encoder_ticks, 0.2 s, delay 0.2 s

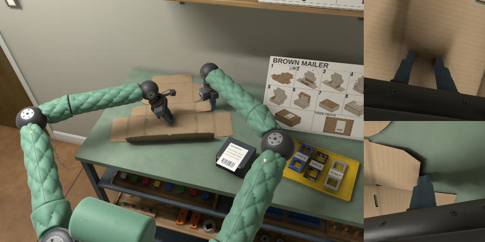R joints 108 18 -105 68 105 -89 7, 952 -45 951, 2 -7 -100, 65 -76 7, 0. L joints 111 44 -106 101 111 -65 -18, 816 133 944, 12 -35 -93, -95 -32 0, 37. Torso joints 477. Base. Camera -196 -347 2100, 64 26 -73, 31 -95 -7
3272,2253,850,2824,3244,1030,2128,0,3313,2547,842,3196,3309,1311,1840,37,477,0,0,2048

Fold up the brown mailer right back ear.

3273,2255,856,2817,3253,1027,2121,0,3307,2544,838,3198,3306,1316,1839,38,476,0,0,2048
